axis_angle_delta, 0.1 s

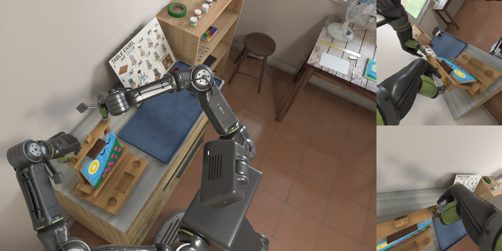R 549 -52 373, 12 15 -98, 77 -64 0, 12, tips 14 27 124, 15 66 125, 6 44 66, -10 42 59, -22 40 53. L 532 138 373, 18 -3 -98, 18 98 1, 12, tips 15 -29 125, 16 -67 125, 7 -44 67, -10 -42 60, -22 -41 54. Base. Camera 49 358 1276, 19 -51 -84, -87 -49 10

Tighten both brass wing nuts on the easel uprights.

right position: 0.0 0.0 0.0; rotation: -0.09 0.05 0.99 25.1; gripper: 1.4; thumb: 0.0 -0.1 0.0; index: 0.0 0.2 0.0; middle: 0.0 0.0 0.2; ring: 0.0 -0.1 0.3; little: 0.1 -0.1 0.2
left position: 0.1 -0.1 0.0; rotation: 0.01 0.09 1.00 24.1; gripper: 1.5; thumb: 0.0 0.3 0.0; index: 0.0 -0.1 0.0; middle: 0.0 0.2 0.3; ring: 0.0 0.0 0.4; little: 0.0 0.1 0.3
base: 0.0 0.0 0.0
